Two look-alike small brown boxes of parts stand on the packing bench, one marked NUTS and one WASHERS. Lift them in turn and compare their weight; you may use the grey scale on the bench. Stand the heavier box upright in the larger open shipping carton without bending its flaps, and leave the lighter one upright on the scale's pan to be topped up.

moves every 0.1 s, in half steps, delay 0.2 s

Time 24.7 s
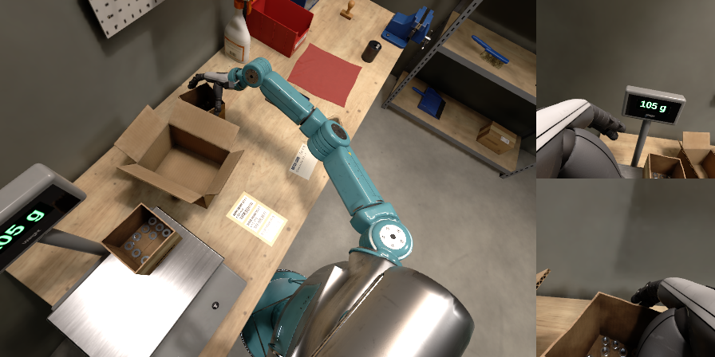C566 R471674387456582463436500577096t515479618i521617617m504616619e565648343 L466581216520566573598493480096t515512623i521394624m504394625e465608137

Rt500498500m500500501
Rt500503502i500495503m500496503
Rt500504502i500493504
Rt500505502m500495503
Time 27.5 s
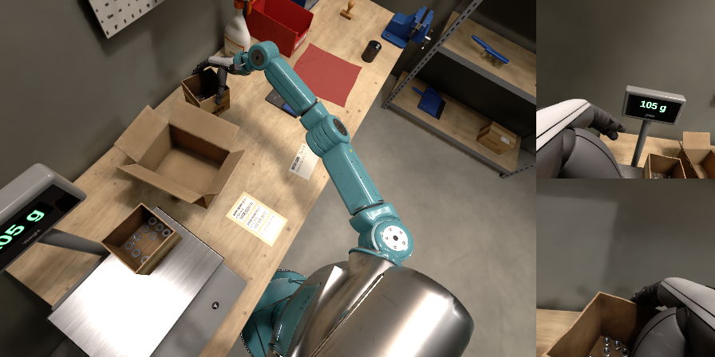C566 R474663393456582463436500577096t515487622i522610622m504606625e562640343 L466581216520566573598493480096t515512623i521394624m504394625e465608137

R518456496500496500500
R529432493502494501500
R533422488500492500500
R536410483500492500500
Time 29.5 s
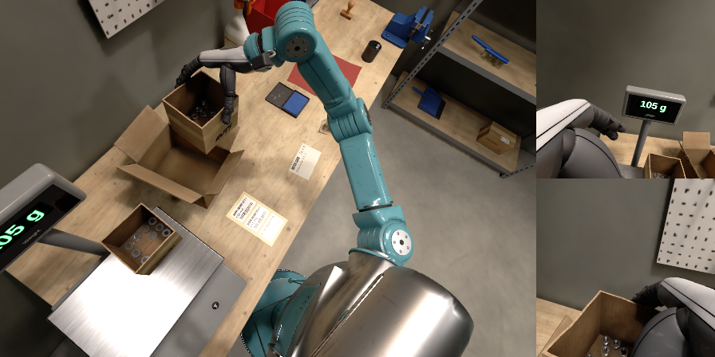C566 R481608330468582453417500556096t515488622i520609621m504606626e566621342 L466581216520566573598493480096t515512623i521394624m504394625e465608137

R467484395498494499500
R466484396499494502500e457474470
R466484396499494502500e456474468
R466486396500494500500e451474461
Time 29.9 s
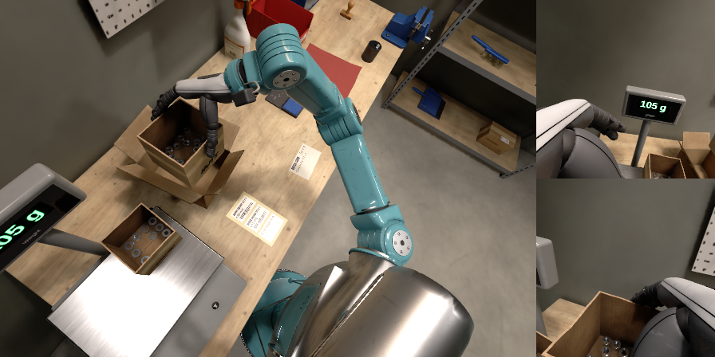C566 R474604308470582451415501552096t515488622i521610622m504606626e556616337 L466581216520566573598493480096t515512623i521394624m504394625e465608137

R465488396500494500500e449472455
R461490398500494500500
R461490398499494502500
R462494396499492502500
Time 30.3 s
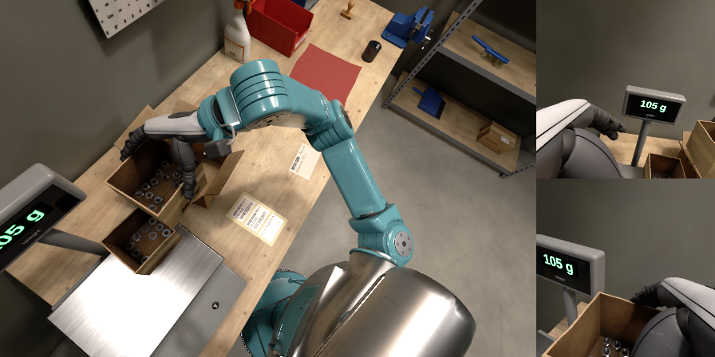C566 R467602286472582450413500549096t515488622i522610622m504605626e546611327 L466581216520566573598493480096t515512623i521394624m504394625e465608137

R461500398500492500500
R456508400500494500500
R455514402500494500500e459488436
R455526406499494502500
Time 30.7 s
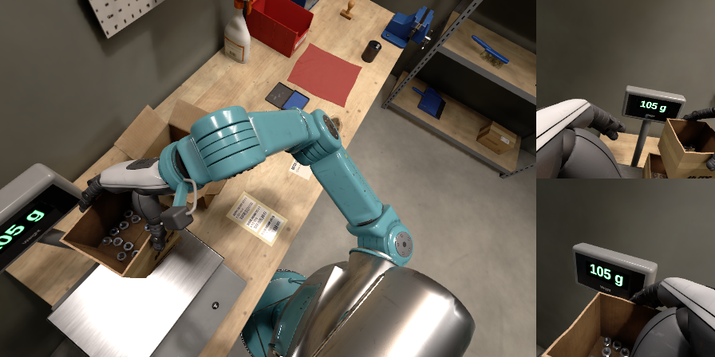C566 R458601264475582448410501544096t515488622i522610622m504605626e535607314 L466581216520566573598493480096t515512623i521394624m504394625e465608137

R457542414499494502500
R460564429500494500500
R464580443500494500500
R473594461
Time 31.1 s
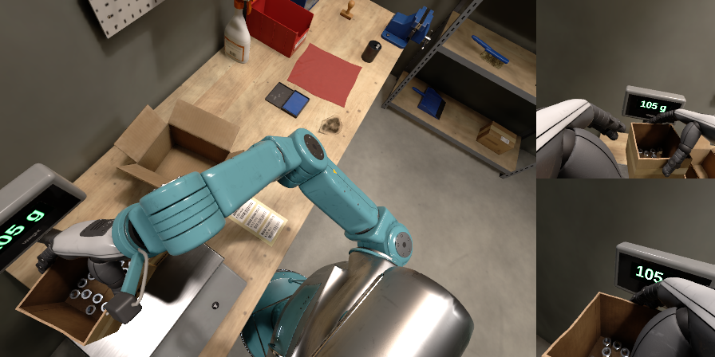C566 R449608245477582447408500540096t515488622i522610622m504605626e527609303 L466581216520566573598493480096t515512623i521394624m504394625e465608137

R480598474499496502500i498492502m501493501e483554507
R488592485e489550512
R493582492e496542516
R497568496
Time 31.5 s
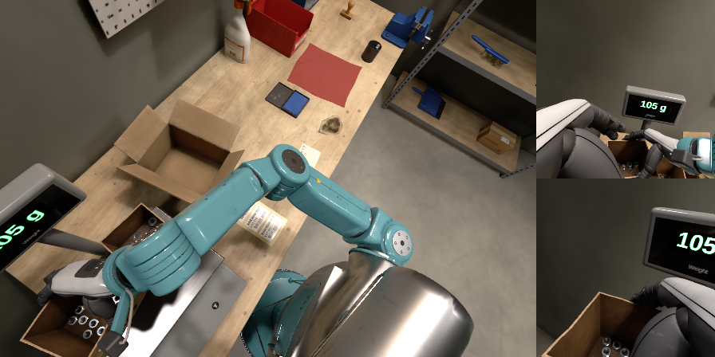C566 R443628237479582446407500537096t515488622i521609622m504605626e523620303 L466581216520566573598493480096t515512623i521394624m504394625e465608137

R498552499
R500540500
R500532500
R500526500
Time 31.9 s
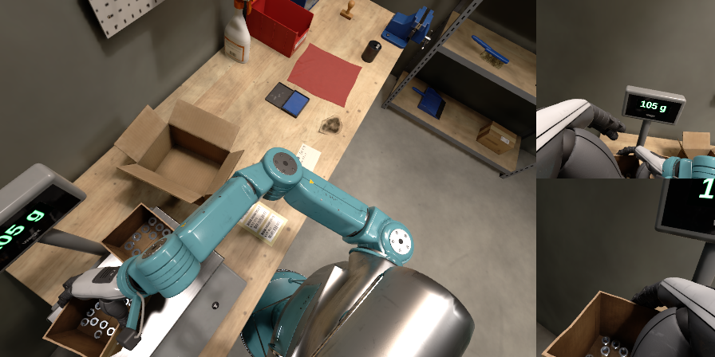C566 R443641236479582446407500537096t515487622i520609622m504605626e522627306 L466581216520566573598493480096t515512623i521394624m504394625e465608137

R500522500t500506502i500495502m501495501
R500514500t500502500i500498500m500498500
R500506500t500500501i500501500m500501500
Rt500499500i500501499m500502499
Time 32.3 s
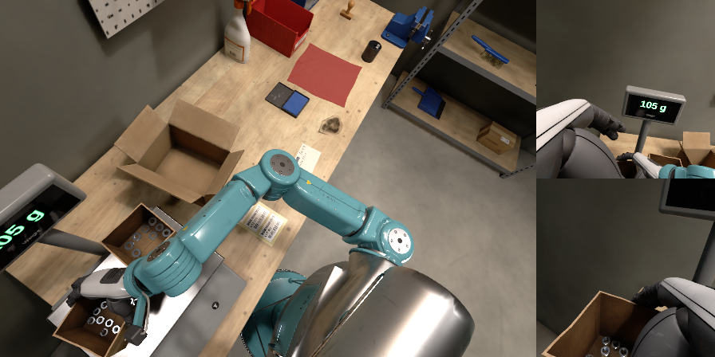C566 R443647236479582446407500537096t514486622i521609622m504606626e522630306 L466581216520566573598493480096t515512623i521394624m504394625e465608137

Ri500502499m500502499
Rt500499500i499502498m500502498
Rt500497499i499506496m500505496
Rt500491494i500513491m500510493
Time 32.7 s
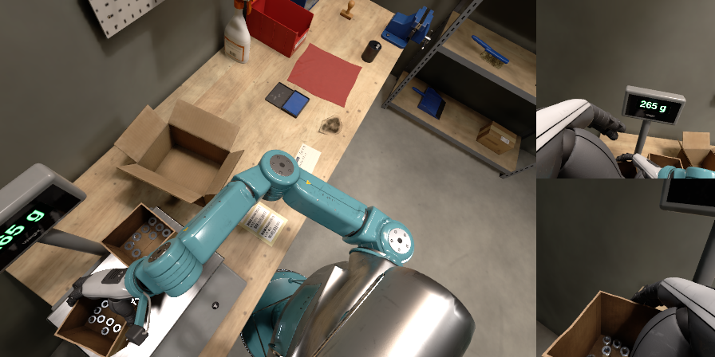C566 R443647236479582446407500537096t514483621i521612620m504608625e522630306 L466581216520566573598493480096t515512623i521394624m504394625e465608137

R501496503t500491494i501510494m500508496
R503482508t501496496i501504498m500503499
R504466514499498502500t501500499i500501499m500501499
R504450518498498504500t500499499i500502499m500502498
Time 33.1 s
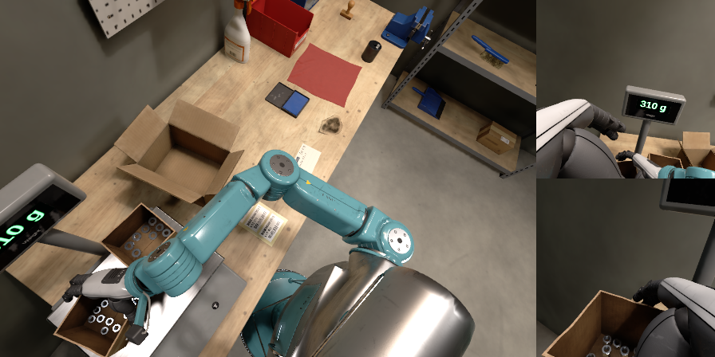C566 R443647237479582446407500537096t515475616i521623613m504617619e523629307 L466581216520566573598493480096t515512623i521394624m504394625e465608137

R506442519496498507500t500499499i500501499e514474516
R509434521495498513500i500499501
R522432527493500517500i500497503
R540438539494502520500i500496503
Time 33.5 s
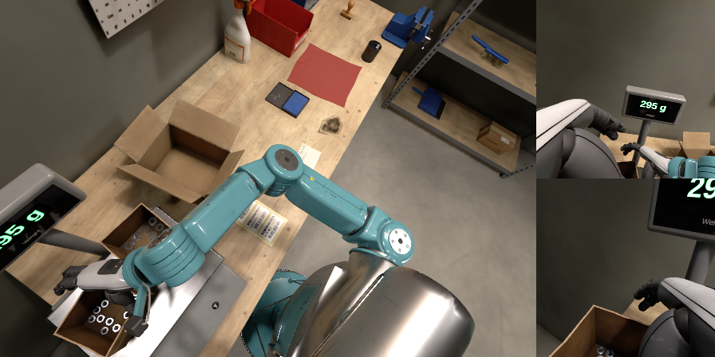C566 R444636240476580445407497535096t515474615i521624612m504619617e525624310 L466581216520566573598493480096t515512623i521394624m504394625e465608137

R557444550496504520500
R570450555498506521500
R573460554500506521500
R571470551503506520500e563498560
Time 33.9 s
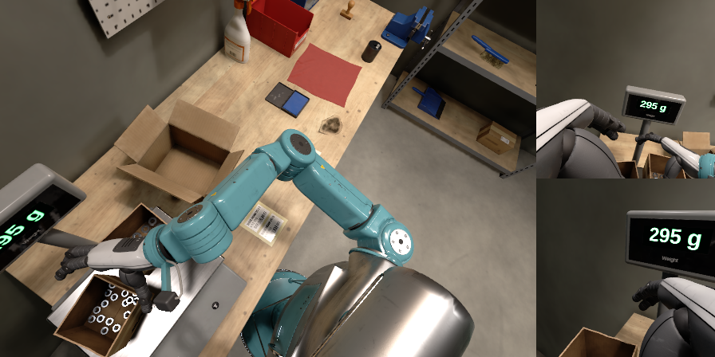C566 R453623249464574443409485538096t516474615i521620615m504619617e534624322 L466581216520566573598493479096t515512623i521394624m504394625e465608137

R563480544502506517500
R549488535502506513500
R533496524501504507500
R516498513
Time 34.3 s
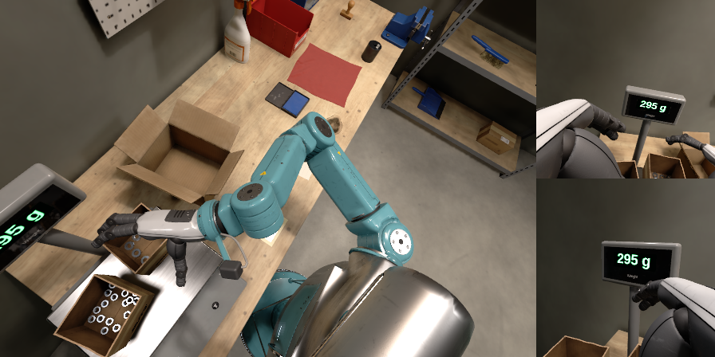C566 R466617259451568446414471542096t516474615i521620615m504619617e546624332 L467581216520566573598493479096t515512623i521394624m504394625e465608137

hold
R500500500500500500500
hold
hold
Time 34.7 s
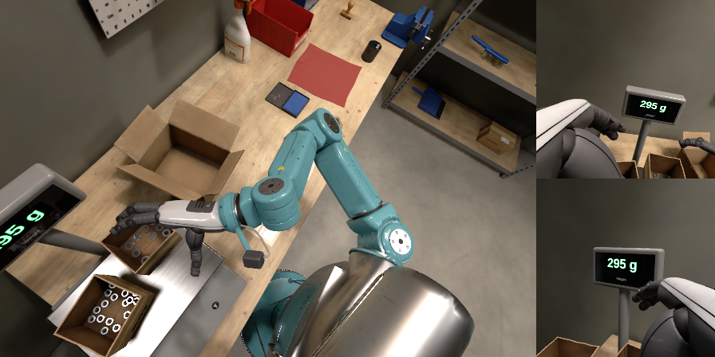C566 R469616262448567447415469543096t516474615i521620615m504619617e548625334 L466581216520566573598493480096t515512623i521394624m504394625e465608137

R481508488500498496500t500501501i500499501m500498501
R462516478498496490500t500503502i501500500m500499500
R445526467497496485500i500498501m500498500
R436530462496496482500t500501501i500498502m500498502
R429534454499494481500t500501501i500499500m500501500
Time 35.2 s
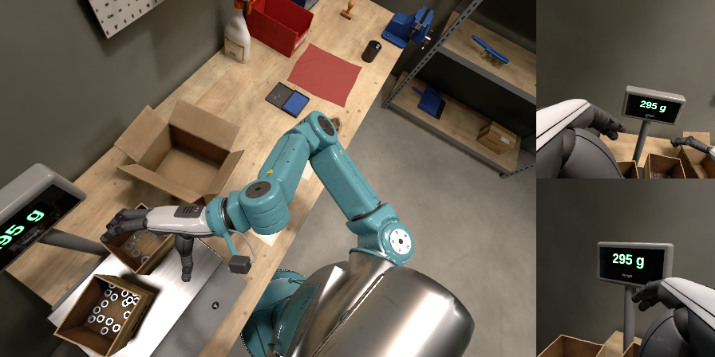C566 R463619258454570445412475541096t515476616i521619616m504618618e542625330 L466581216520566573598493480096t515512623i521394624m504394625e465608137

R427536446500494479500t500504502i500497502m500499501e444494439
R432536444501496480500t500501500i500499500m501500500e447490434
R446534449502498483500t500502501i500497502m500498501e456494438
R464538461505500487500t500498499i500500501m500500501e467498451
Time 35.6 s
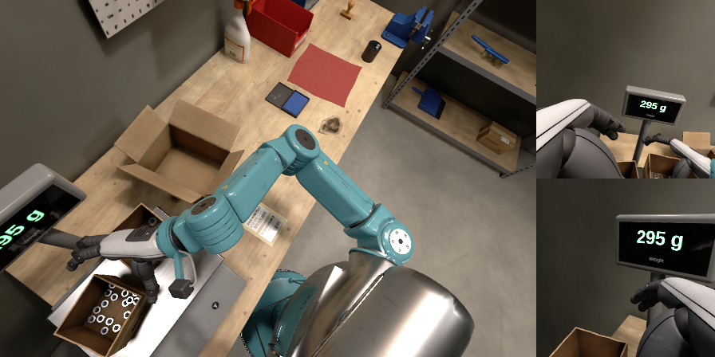C566 R449627247467575443408489538096t515479618i521616618m504617619e530624317 L466581216520566573598493480096t515512623i521394624m504394625e465608137

R478546473506502485500t500501500m500499500
R489554478505504487500t500499500m500501500
R494558481505504491500t500499500m500500499
R497550485503502495500m500501500
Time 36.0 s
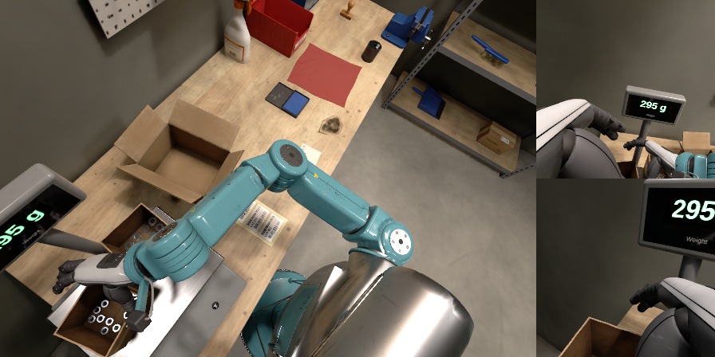C566 R443637240476580445408498538096t515479618i521616618m504616619e524625308 L466581216520566573598493480096t515512623i521394624m504394625e465608137

R498540487502500496500m500500501
R497532489m500500501
R497524489m500499500
R497514492
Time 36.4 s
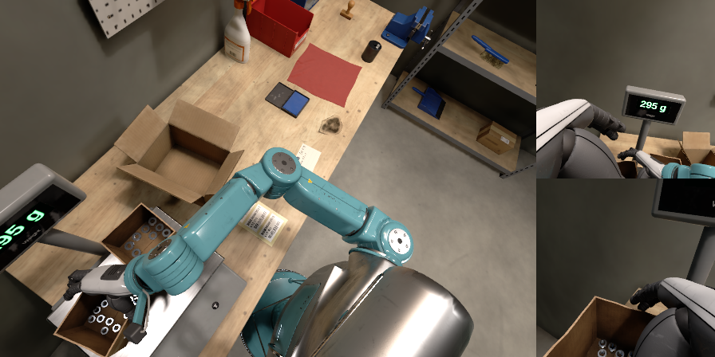C566 R443646237478582447408500539096t515478618i521616619m504617620e523629307 L466581216520566573598493480096t515512623i521394624m504394625e465608137

hold
R500500500
Rt500503501i500494503m500498502
Rt500505502i500492504m500495503
Rt500504502i500493504m500495503
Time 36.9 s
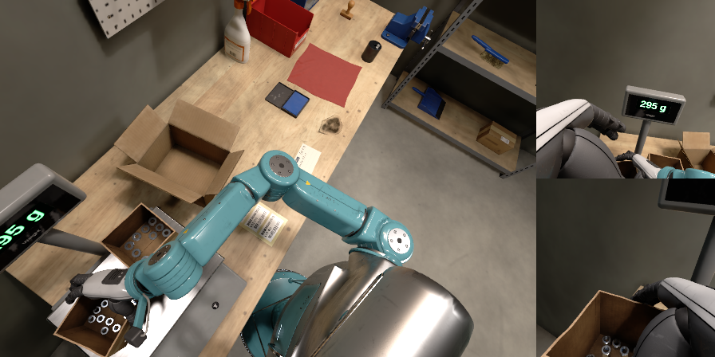C566 R442648236478582447408500539096t515478618i521616619m504616619e522630306 L466581216520566573598493480096t515512623i521394624m504394625e465608137

R500500500i500499500m500495503
Rt500500501i500501499m500495503
Rt500496498m500495502
Rm500495502
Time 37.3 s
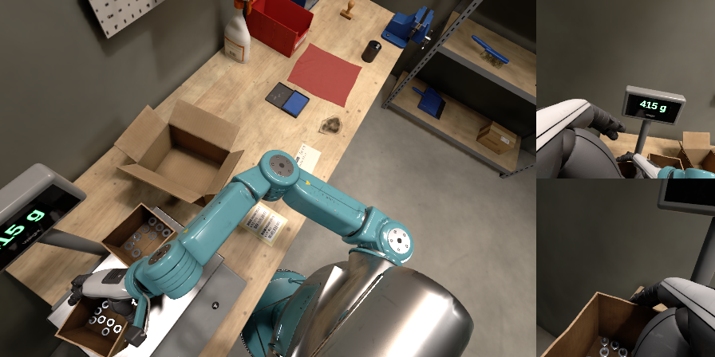C566 R442647237477582447408500539096t515482620i521611622m504610623e522630306 L466581216520566573598493480096t515512623i521394624m504394625e465608137

Rm500495501
Rm500495500
Rt500501500m500501500
Rt500505502i500497501m500499500
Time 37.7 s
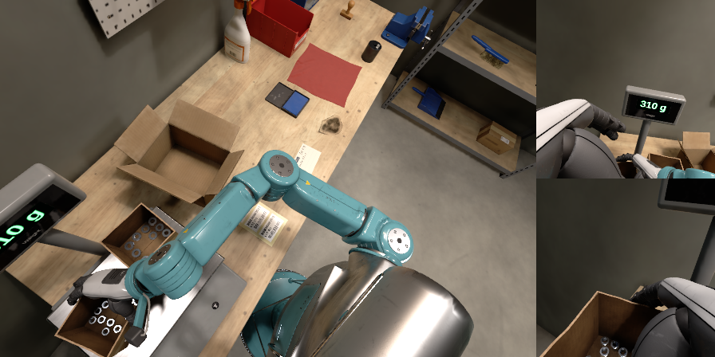C566 R442648237477582447408500539096t515478618i521612621m504605625e522630306 L466581216520566573598493480096t515512623i521394624m504394625e465608137

Rt500510504i500493503m500497501
Rt500512504i499491503m500495501
hold
Rt499507502i500493502m500493500
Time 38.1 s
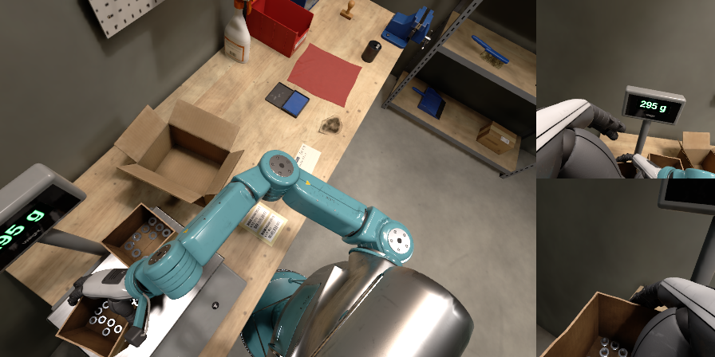C566 R442648236478582447408500539096t515484620i521608622m504603626e522630306 L466581216520566573598493480096t515512623i521394624m504394625e465608137

Rm500492500
R500498500
R500490500
R500478500
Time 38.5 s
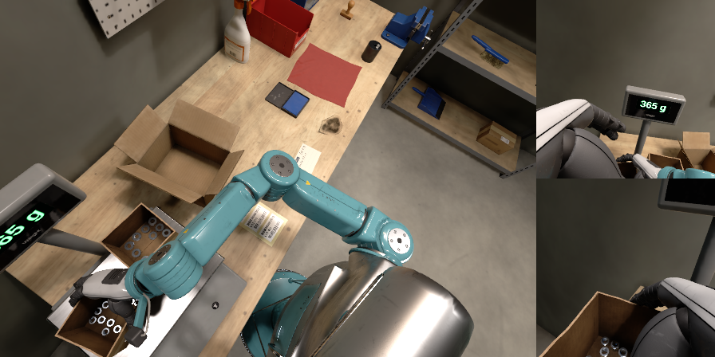C566 R442647236477582447408500539096t516488621i521607623m504603625e522630306 L466581216520566573598493480096t515512623i521394624m504394625e465608137

R500466500
R500458500e502470492
R500456500
R500460500
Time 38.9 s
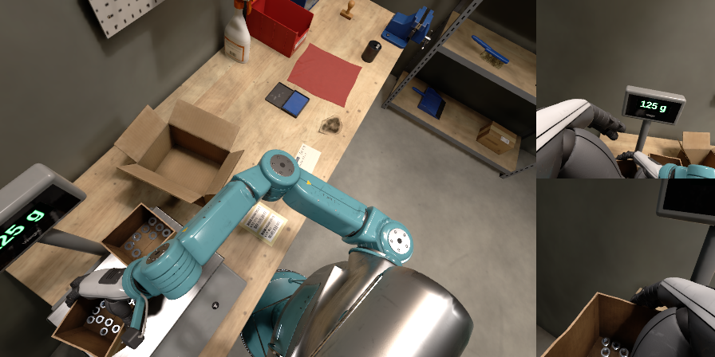C566 R442643236478582447408500539096t515488622i521607623m504603625e522626305 L466581216520566573598493480096t515512623i521394624m504394625e465608137

R502478501
R499492502
hold
R500498500t499503501i499493503
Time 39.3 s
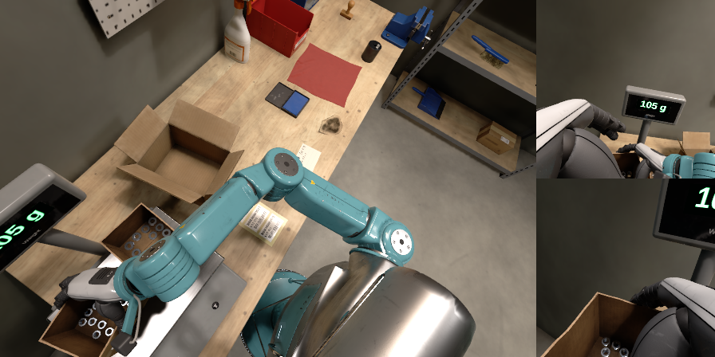C566 R442636236478582447408500539096t515488622i521607623m504603625e522623304 L466581216520566573598493480096t515512623i521394624m504394625e465608137

hold
R503488499
R506466497500498500500e502472492
R512444495e511448492
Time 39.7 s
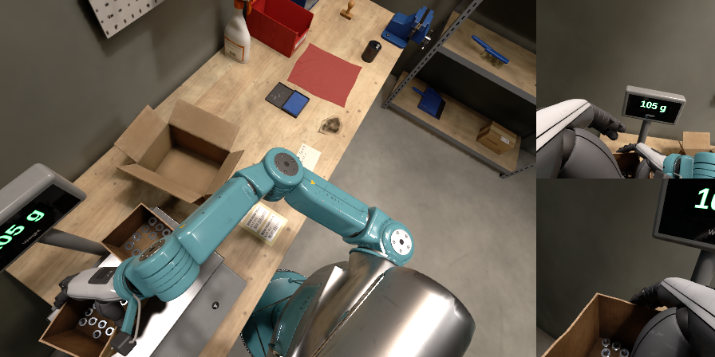C566 R442636236478582447408500539096t515487622i521608623m504603625e522622304 L466581216520566573598493480096t515512623i521394624m504394625e465608137

R517426498500496500500e513444493
R521420511500494500500e518456500
R526428527e520468513
R532442551500498500500e528476533
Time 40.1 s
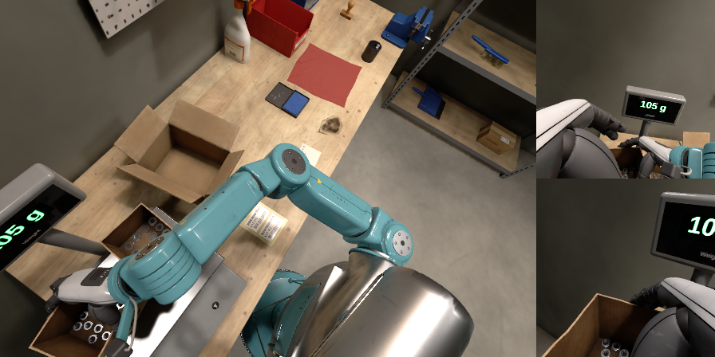C566 R445624236479582446407500537096t515486622i521608623m504603625e525613303 L466581216520566573598493480096t515512623i521394624m504394625e465608137

R540454571
R545468587
R545482596
R542490601
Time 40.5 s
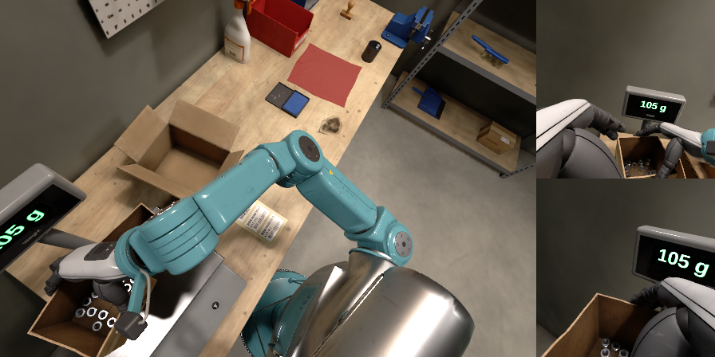C566 R452612247479582446406500535096t515487622i521608623m504603625e532610312 L466581216520566573598493480096t515512623i521394624m504394625e465608137

R539496602501502498500
R534502604
R531506604500502500500
R526512606500502500500
